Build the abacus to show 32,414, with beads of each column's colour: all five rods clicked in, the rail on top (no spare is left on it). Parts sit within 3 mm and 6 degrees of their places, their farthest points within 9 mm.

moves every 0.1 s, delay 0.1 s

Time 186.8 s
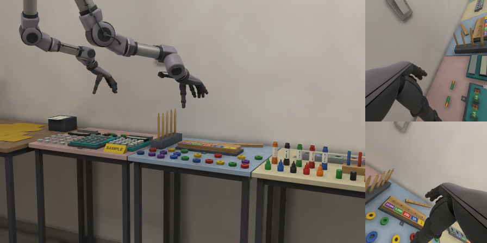C510 R511570787513596525544472585096t515488623i526605624m505606625r484606622l460602603e428500721 L391574897500600500415500447096t515512623i526395624m505394625r484394622l460398603e320499827

B518485580
B517485577
B516486572
B515487569
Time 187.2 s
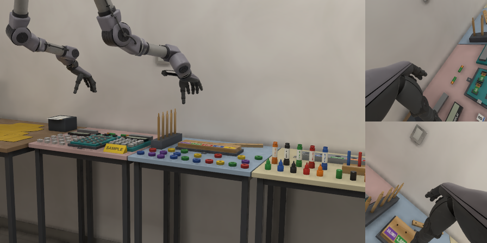C510 R506570818507596527524472593096t515488623i526605624m505606625r484606622l460602603e441500735 L365574899500600500430500429096t515512623i526395624m505394625r484394622l460398603e312499815

B514488563
B513489559
B512489554
B510491547
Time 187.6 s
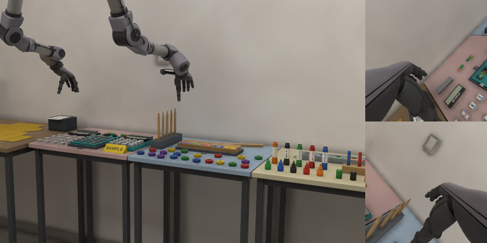C510 R498570842503596528507472596096t515488623i526605624m505606625r484606622l460602603e448500749 L344574897500600500443500418096t515512623i526395624m505394625r484394622l460398603e307499804

B508492540
B507493534
B506495526
B504496519
